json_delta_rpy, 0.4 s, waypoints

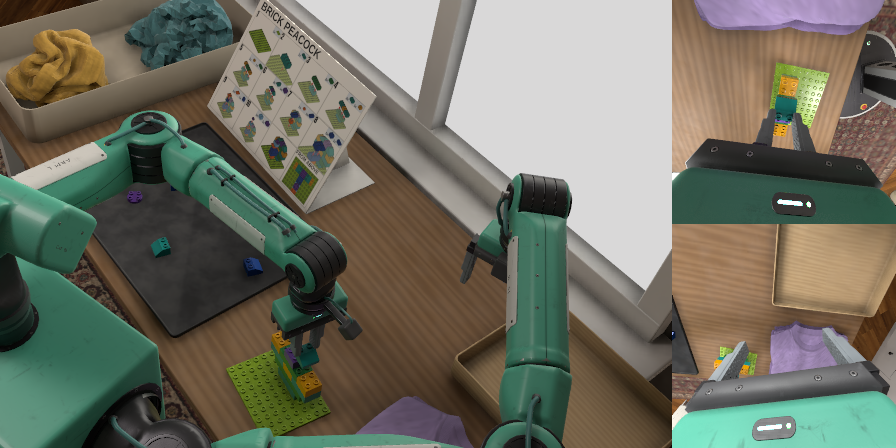R 623 -417 278, -1 0 -100, 0 -100 0, 110. L 428 -192 152, 0 0 -100, -91 41 0, 24. Camera -204 -578 1225, 60 34 -73, 58 -81 10

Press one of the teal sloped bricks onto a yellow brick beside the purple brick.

{"right": {"position": {"x": 0.2, "y": 0.4, "z": 0.1}, "rotation": {"roll": -0.1, "pitch": 0.0, "yaw": 0.0}}, "left": {"position": {"x": -5.5, "y": -5.6, "z": -7.1}, "rotation": {"roll": -0.4, "pitch": 0.1, "yaw": -0.1}, "grip": 0.00}}
